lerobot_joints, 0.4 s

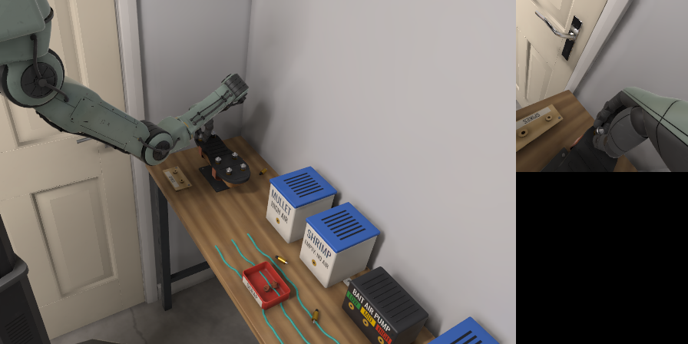R joints 2 38 66 37 -99 -79, 688 102 118, 0 0 -100, 8 100 0, 10, tips 19 41 148, 31 69 150, 8 70 149, -13 48 75. Torso joints 749. Base. Camera -297 -788 1014, 66 43 -62, 60 -79 9
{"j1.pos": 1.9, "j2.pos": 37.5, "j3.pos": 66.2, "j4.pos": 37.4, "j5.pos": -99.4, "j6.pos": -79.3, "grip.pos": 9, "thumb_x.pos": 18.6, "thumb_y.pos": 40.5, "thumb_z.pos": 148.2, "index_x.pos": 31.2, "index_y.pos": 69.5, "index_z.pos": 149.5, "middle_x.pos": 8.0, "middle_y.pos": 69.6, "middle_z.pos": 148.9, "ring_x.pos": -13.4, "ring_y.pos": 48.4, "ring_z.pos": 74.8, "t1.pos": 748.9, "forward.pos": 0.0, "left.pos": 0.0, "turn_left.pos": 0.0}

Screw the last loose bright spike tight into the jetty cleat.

{"j1.pos": 0.3, "j2.pos": 25.9, "j3.pos": 86.3, "j4.pos": 27.5, "j5.pos": -86.8, "j6.pos": -45.6, "grip.pos": 0, "thumb_x.pos": 21.6, "thumb_y.pos": 52.6, "thumb_z.pos": 145.2, "index_x.pos": 29.2, "index_y.pos": 62.5, "index_z.pos": 147.7, "middle_x.pos": 8.0, "middle_y.pos": 65.1, "middle_z.pos": 147.4, "ring_x.pos": -13.4, "ring_y.pos": 49.4, "ring_z.pos": 70.8, "t1.pos": 749.0, "forward.pos": 0.0, "left.pos": 0.0, "turn_left.pos": 0.0}
